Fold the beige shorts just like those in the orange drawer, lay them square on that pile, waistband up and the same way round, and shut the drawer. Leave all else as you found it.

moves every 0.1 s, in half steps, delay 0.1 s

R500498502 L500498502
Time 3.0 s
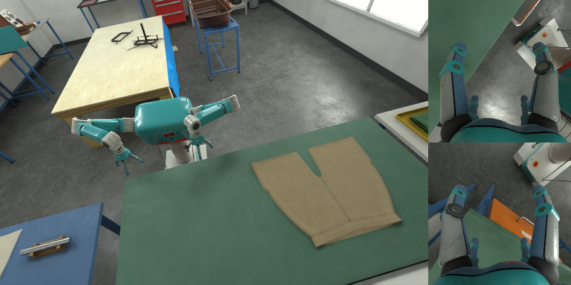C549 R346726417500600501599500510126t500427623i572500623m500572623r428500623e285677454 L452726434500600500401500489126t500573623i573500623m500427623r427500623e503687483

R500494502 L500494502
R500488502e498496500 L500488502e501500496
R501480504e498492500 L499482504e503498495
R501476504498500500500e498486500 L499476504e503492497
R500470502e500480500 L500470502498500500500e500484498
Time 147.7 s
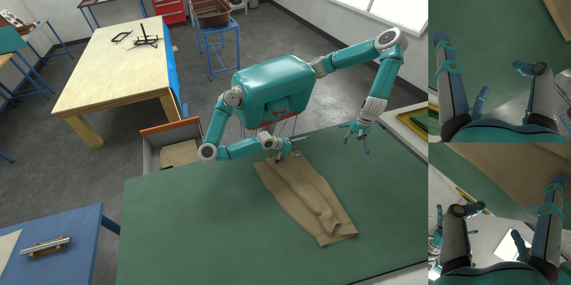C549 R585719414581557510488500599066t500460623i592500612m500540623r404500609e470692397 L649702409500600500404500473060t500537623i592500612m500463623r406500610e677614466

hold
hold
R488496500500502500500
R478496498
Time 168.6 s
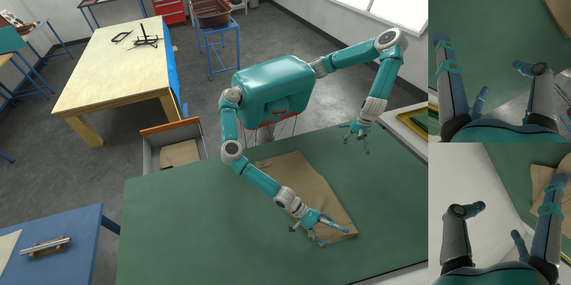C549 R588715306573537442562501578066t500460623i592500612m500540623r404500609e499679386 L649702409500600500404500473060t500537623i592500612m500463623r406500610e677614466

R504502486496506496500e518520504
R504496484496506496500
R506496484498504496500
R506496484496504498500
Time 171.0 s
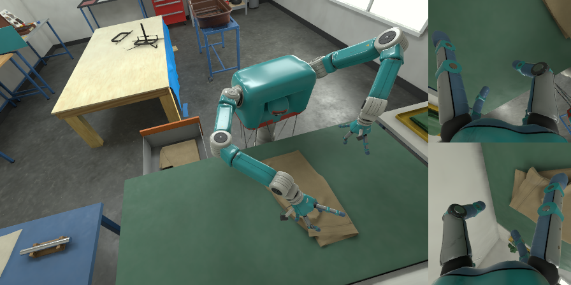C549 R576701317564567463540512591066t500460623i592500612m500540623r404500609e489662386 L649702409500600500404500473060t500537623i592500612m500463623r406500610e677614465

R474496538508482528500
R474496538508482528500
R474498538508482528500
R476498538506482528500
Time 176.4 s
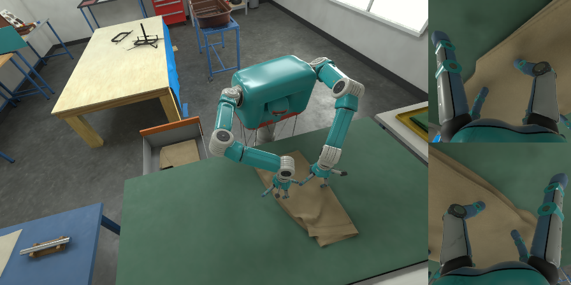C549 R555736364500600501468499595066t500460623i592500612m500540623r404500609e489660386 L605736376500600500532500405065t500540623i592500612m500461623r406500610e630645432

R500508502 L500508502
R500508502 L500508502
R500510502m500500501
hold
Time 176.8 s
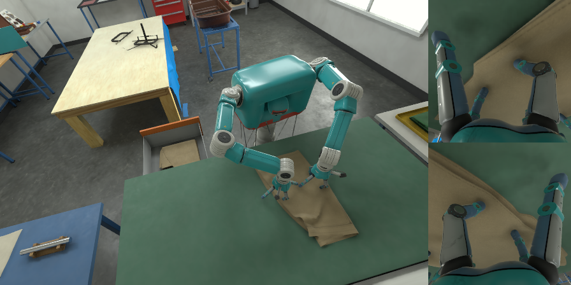C549 R555738364500600500468500595066t500460623i592500612m500540622r404500609e490662386 L605738375500600500533500405066t500539623i592500612m500460623r406500610e630647432

L500506502
hold
R500506500
hold
Lm500501501
Rt500500501m500499502 Lt500501501
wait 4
Rt500506500m500494500 Lt500495500m500505501r498500498
R498506502 Lm500505500
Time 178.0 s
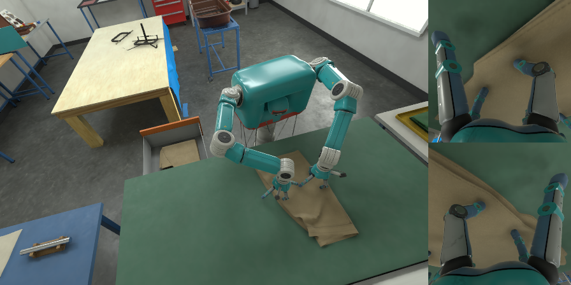C549 R555738364500600501468499595066t500461624i592500612m500540624r404500609e490662386 L605737376500600500533500405065t500539623i592500612m500460623r406500610e630647432

L500506502t500494500
Rt500506499m500494499 Lt500494500m500505500
Rt500506500 Lt500494499m500505500
Rt500506500m500494500 Lt500494499
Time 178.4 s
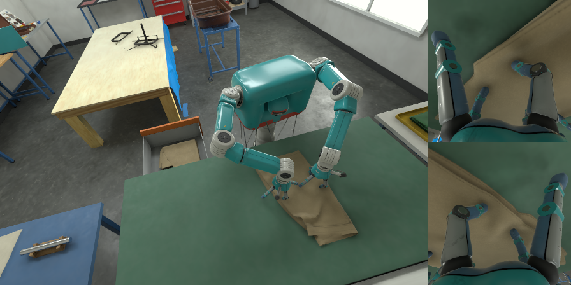C549 R555738364500600501468500595057t500466623i592500612m500536623r404500609e490662386 L605737375500600500533500405058t500535624i592500612m500463623r406500611e630647432

Rt500505500 Lt500494500m500505500
Rt500506499 L500504502
R498508502t500506499m500495500 L500506502t500495500
Rt500506500m500495500 Lt500494500m500505500
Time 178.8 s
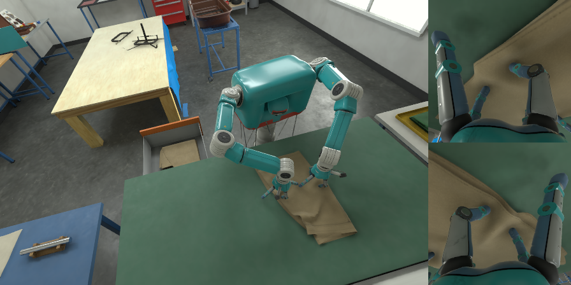C549 R555738364501600500468500595049t500471623i592500612m500534623r404500609e490662386 L605737375500600500533500405051t500530624i592500612m500465623r406500611e630647432

Rt500505500m500495500 Lt500494500
Rt500505500m500495500 Lt500494500m500505500
Rt500505500m500495500 Lt500494499m500505500
Rt500505500m500495500 Lt500494499
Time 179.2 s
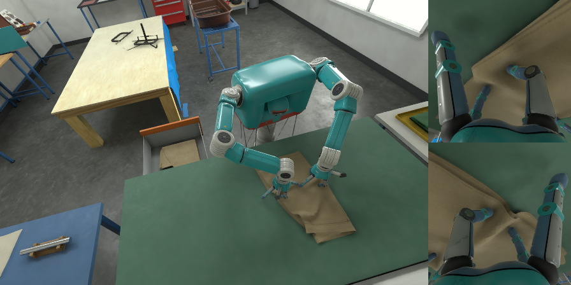C549 R555738364501600500468500595041t500476623i592500612m500531623r404500609e490662386 L605737375500600499533499405044t500525624i592500612m500467623r406500611e630647432

Rt500505500 Lt500494500m500505500
R498506500t500505500m500495500
Rt500505500 Lt500495500m500505500
Rt500505500m500496500 Lt500495500
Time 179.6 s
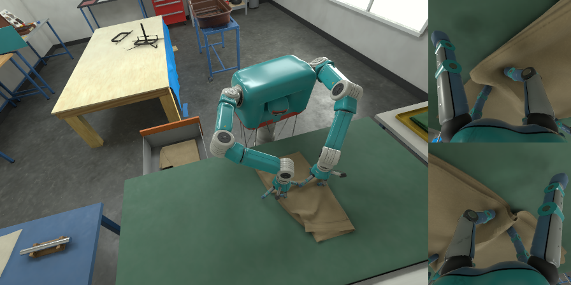C549 R555738364501600500468500595033t500481623i592500612m500528623r404500609e490662386 L605737375500600500533499405036t500519623i592500612m500470623r406500611e630647432

R498508502t500505500m500496500 Lt500495500m500505500
Rt500505500m500496500 Lt500495500
Rt500505500m500496500 Lt500495500m500505500
Rt500505500m500496500 Lt500494500m500505500
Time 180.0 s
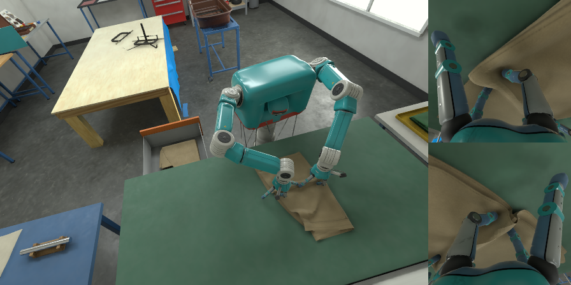C549 R555738364501600500468500595025t500487623i592500612m500525623r404500609e490662386 L605737375500600499533499405028t500514623i592500612m500473623r406500611e630647432

Rt500505500m500496500 Lt500494500
R498506502t500505500m500496500 Lt500494500m500505500
Rt500505500m500501500 Lt500494500m500505500
R498508502t500505500 Lt500500499m500506500
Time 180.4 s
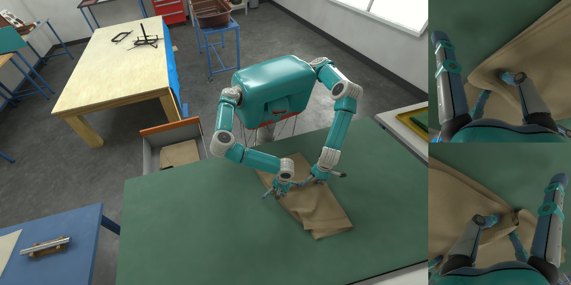C549 R555738364501600500468500595017t500492623i592500612m500523623r404500609e490662386 L605737375500600499533499405020t500508624i592500612m500475623r406500611e630647432

Rt500505500 Lm500503500
L500506504t500493496i503500497m500510496r498500498
Rt500505496i503500497m500491497r501500501 Lt500486493i501500499m500518492r501500501
Rt500511492i501500500m500482493r505500504 Lt500482490i498500502m500523488r504500503
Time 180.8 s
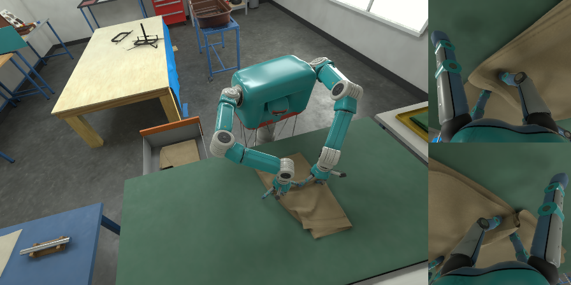C549 R555738364501600500468500595013t500497623i592500612m500524623r404500609e490662386 L605738376500600500533500405013t500505622i592500612m500478622r406500611e630647432

Rt500514490i497500502m500476489 Li496500503m500520490r506500504
Rt500512492i496500503m500479490r505500504 L502504502i496500503m500518491r506500504
Ri495500504r505500504 Lt500489493i496500503r506500504
R498506502t500511492i494500504m500481491r505500504 L500506502i496500503r506500504
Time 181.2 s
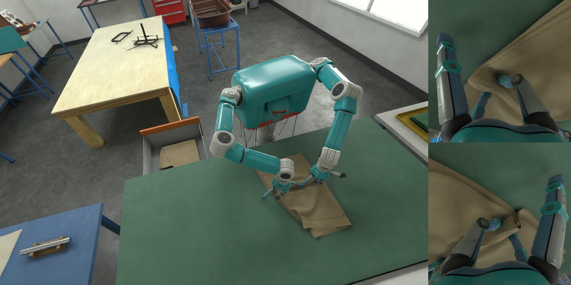C549 R555739364501600500468500595005t500500621i590500614m500519621r406500611e490662386 L605738375500600500533500405006t500501620i588500615m500482621r412500615e630647432

Lr506500503
Rr505500504 Li498500501r506500503
R498508502i495500503r505500504 Lr506500503
Ri495500503 Lr506500503
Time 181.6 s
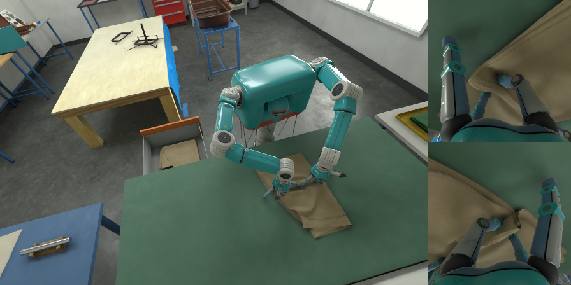C549 R555739364501600500468500595005t500500621i584500618m500519621r408500612e490662386 L605738375500600500533500405006t500501621i584500618m500482621r418500618e630647432

Ri495500503r505500504 L502508502
Lr505500503
Rr505500504
Lr505500502
Rr506500505 Lr504500502
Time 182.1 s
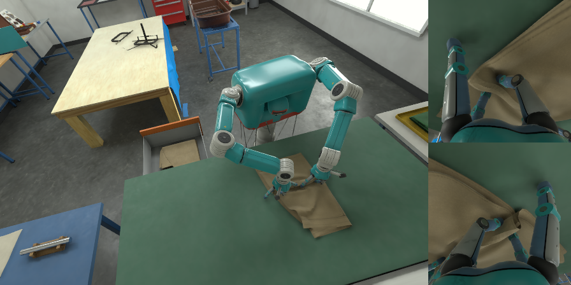C549 R555739364501600500468500595005t500500621i579500621m500519621r408500613e490662386 L605738375500600500533500405006t500501621i581500620m500481621r420500620e630647432

Rr507500505
Lr504500502
R496502502 L502504504
R496496502 L502498504
R498488500 L502492502e510500500
R498482502 L500484502e512496502
R498478502r506500504 L500478504e508492500
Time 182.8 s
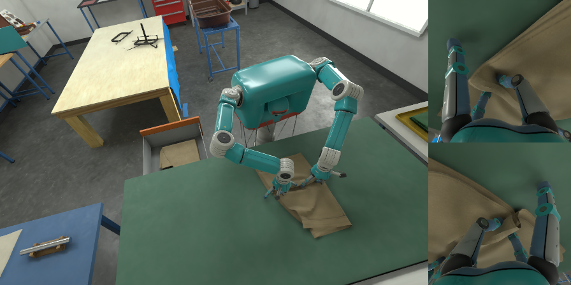C549 R555738364501600501468500595005t500500621i579500621m500519621r411500615e489662386 L605737375500600500532500405006t500501621i581500620m500482621r422500621e631647432

R498474502 L500474502
R498468500 L500470502
R500464500r503500502 L502466502t500488492
R500462502 L502460502
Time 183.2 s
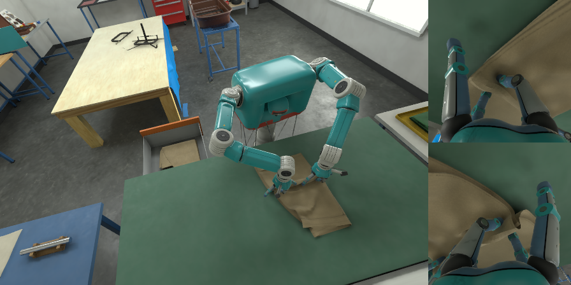C549 R555733364500600501468500595005t500500621i579500621m500518621r415500618e489659386 L605733376500600500532500405005t500501621i581500620m500482621r424500622e632644432

R498458502 L500458502
R498454502r502500501 L500454502
R498452502r501500501 L500452502
R500450502 L500448500
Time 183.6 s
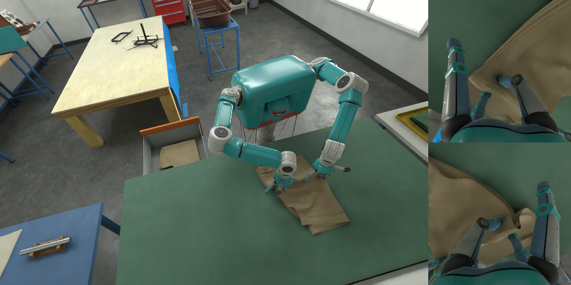C549 R555724364501600500468500595005t500500621i579500621m500518621r416500618e488655386 L605725376500600500532500405005t500501621i581500620m500482621r424500622e633639434

R500448502r502500501 L500448502
R500448502r501500500 L500446502
R498448502 L500450502
R498462500r503500501 L500460500
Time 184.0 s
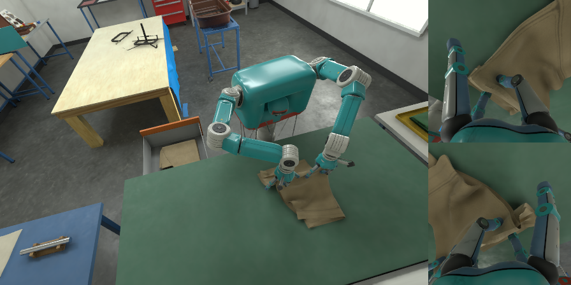C549 R555714364500600500468500595005t500500621i579500621m500518621r416500618e487650387 L605714376500600500533500405005t500501621i581500620m500482621r424500622e634633436

R500480500r505500503
R500494502r506500503
Rr506500503
L500496504
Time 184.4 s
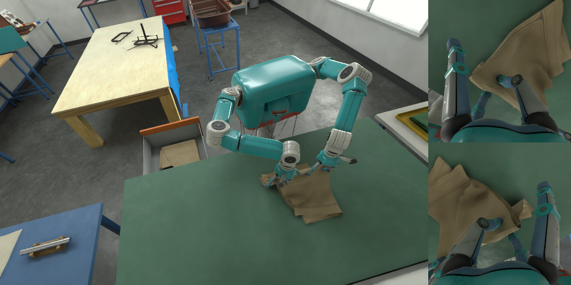C549 R555709364500600500468500595005t500500621i579500621m500518621r418500619e487648388 L605709375500600500532500405005t500501621i581500620m500482621r424500622e634631436

Rr505500503
Rr505500502
hold
Rr503500501
Rr503500501
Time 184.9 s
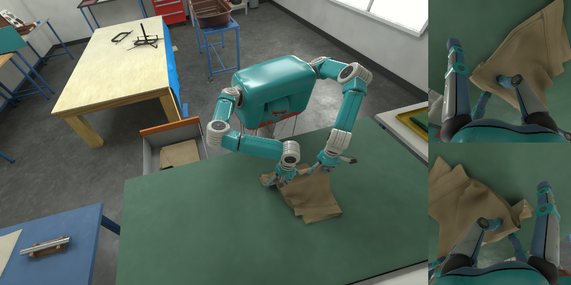C549 R555709364500600500468500595005t500500621i579500621m500518621r422500621e487648388 L605709376500600500532500405005t500501621i581500620m500482621r424500622e634631437

R498492502 L500492502
R500476502 L500476502
R500458502 L500456500
R500448502498498502500 L500448500
R500448502 L498450502
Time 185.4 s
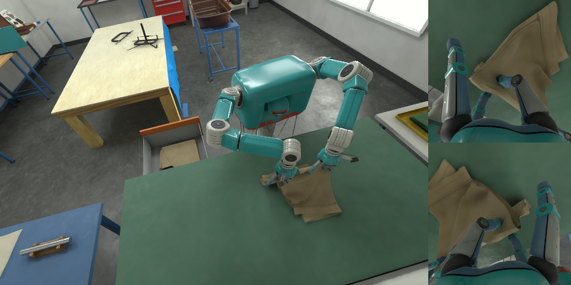C549 R555705364500600500468500595005t500500621i579500621m500518621r423500621e487646388 L605705375500600500532500405005t500501621i581500620m500482621r424500622e634629437

R500448502 L498450502
R500448502 L500448502
R500448504 L500448502
R500450504 L500448502
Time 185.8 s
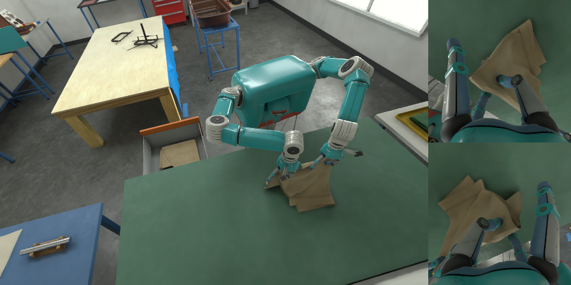C549 R555695364500600500467500595005t500500621i579500621m500518621r423500621e487641389 L605695375500600500533500405005t500501621i581500620m500482621r424500622e634625439

R502450504 L500448504
R502448504 L502450504
R500448504 L502448504
R502450504r501500501 L502450506e492482510
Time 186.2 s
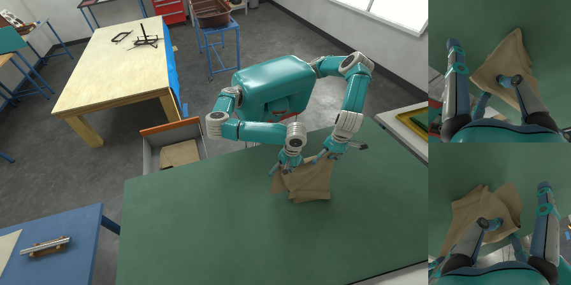C549 R556685364500600500467500595005t500500621i579500621m500519621r424500621e488637390 L605684376500600500532500405005t500501621i581500620m500482621r424500622e634621441

R510456506500498500500e514476506 L508454508500498500500
R520464510500496500500 L518462512
R530472514500496500500 L530472520500496500500
R536478516500496500500 L536478524500494500500
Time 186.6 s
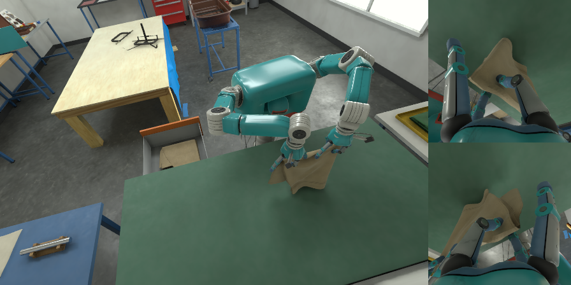C549 R558676365500600500466500594005t500500621i579500621m500518621r424500621e491632391 L607675377500600500533500406005t500501621i581500620m500482621r424500622e634617444

R540478517500494500500 L538478524500494500500
R540478517500494500500 L538478524500494500500
R540480517500494500500 L538478526500494500500
R540480517498494500500 L538480526500494500500
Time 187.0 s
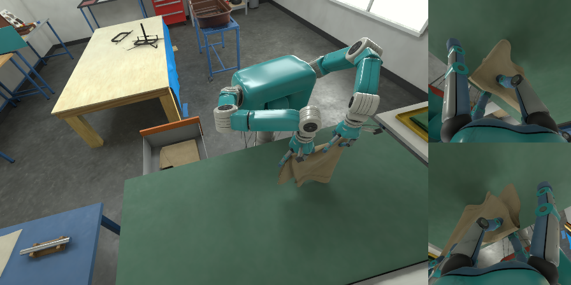C549 R566672368500600500463500593005t500500621i579500621m500518621r424500621e499630391 L614672382500600500537500407005t500501621i581500620m500482621r424500622e641611449

R540480517498494500500 L538478526500494498500
R540480517500494500500 L538478526
R540480517500494500500 L538478524500496500500
R536480514500496500500 L534482522500494500500
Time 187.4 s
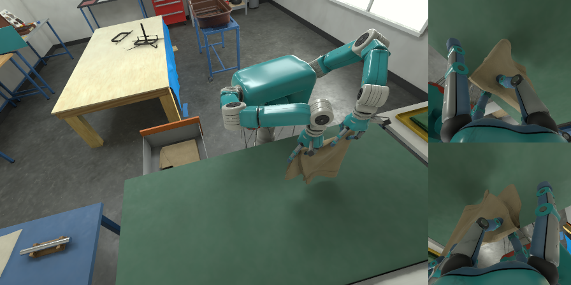C549 R575668372500600500458500591005t500500621i579500621m500518621r424500621e507629392 L623668387500600500541500409005t500501621i581500620m500482621r424500622e648606454

R520486510 L520488516
hold
hold
hold
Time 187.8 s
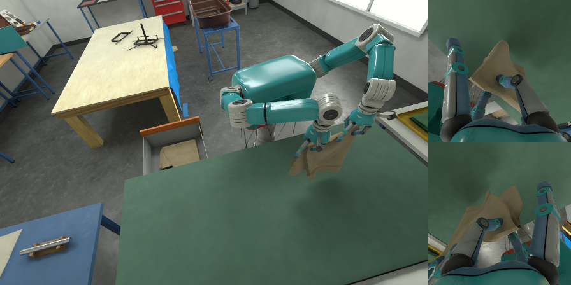C549 R580666374500600500457500590005t500500621i579500621m500518621r424500621e512628393 L627666390500600500543500410005t500501621i581500620m500482621r424500622e652604458

hold
L500496502
hold
R498498502
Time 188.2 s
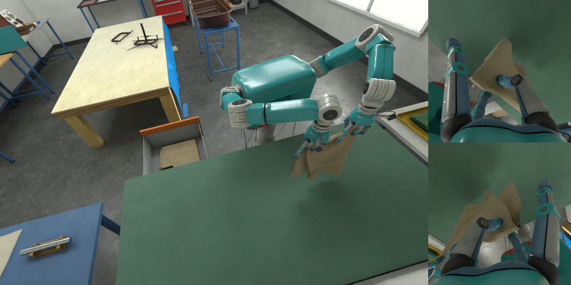C549 R580666373500600500457500590005t500500621i579500621m500518621r424500621e512628393 L627666390500600500543500410005t500501621i581500620m500482621r424500622e652604458

hold
hold
hold
hold
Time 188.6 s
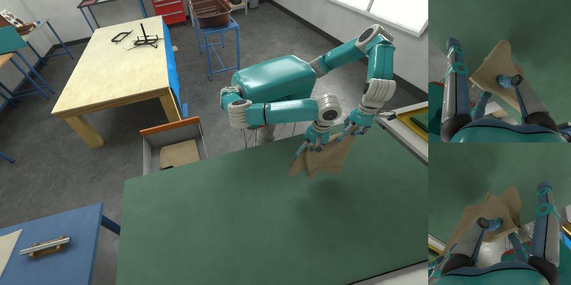C549 R580666373500600500457500590005t500500621i579500621m500518621r424500621e511628393 L627666390500600500543500410005t500501621i581500620m500482621r424500622e652604457

hold
hold
hold
hold
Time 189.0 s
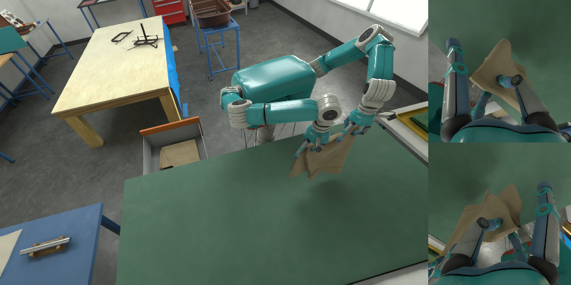C549 R580666373500600500457500590005t500500621i579500621m500518621r423500621e511628393 L627666390500600500543500410005t500501621i581500620m500482621r424500622e652604457

hold
hold
hold
hold
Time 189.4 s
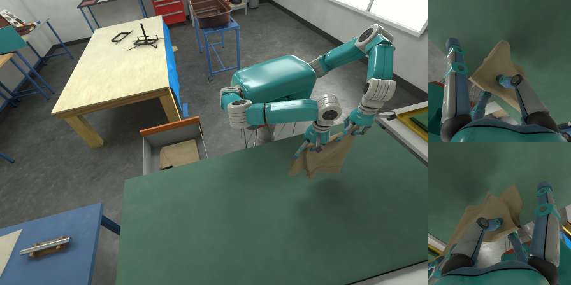C549 R580666373500600500457500590005t500500621i579500621m500518621r423500621e511628393 L627666390500600500543500410005t500501621i581500620m500482621r424500622e652604457

hold
hold
hold
hold
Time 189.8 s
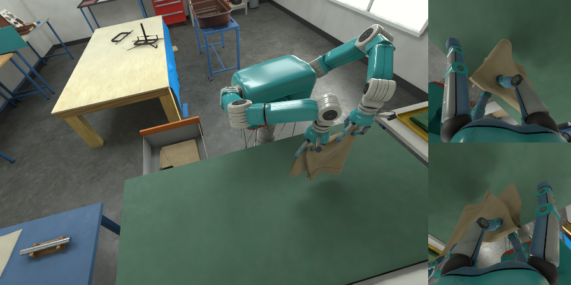C549 R580666373500600500457500590005t500500621i579500621m500518621r423500621e511628393 L627666390500600500543500410005t500501621i581500620m500482621r424500622e652604457

hold
hold
hold
hold
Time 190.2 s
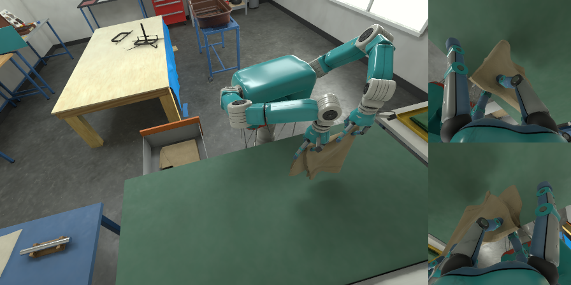C549 R580666373500600500457500590005t500500621i579500621m500518621r423500621e511628393 L627666390500600500543500410005t500501621i581500620m500482621r424500622e652604457

hold
hold
hold
hold
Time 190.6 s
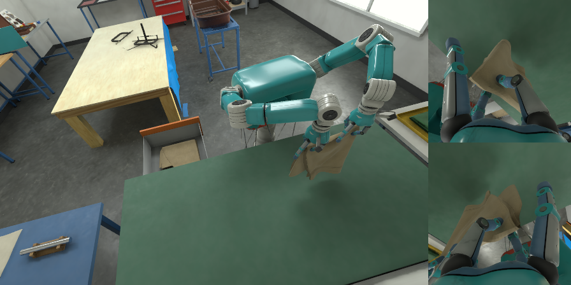C549 R580666373500600500457500590005t500500621i579500621m500518621r423500621e511628393 L627666390500600500543500410005t500501621i582500620m500482621r424500622e652604457

hold
E502502
E518514
E543534
